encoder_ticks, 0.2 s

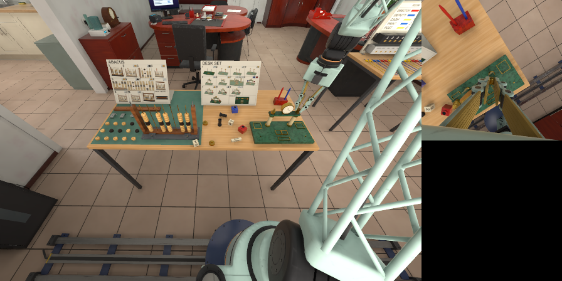R joints 24 32 104 0 44 18, 710 -299 931, 0 0 -100, -66 -75 0, 14. Torso joints 24. Base. Camera 55 211 1447, 62 1 -79, 1 -100 0
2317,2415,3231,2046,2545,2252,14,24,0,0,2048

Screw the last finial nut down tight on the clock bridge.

2317,2414,3230,2046,2547,2487,7,24,0,0,2048
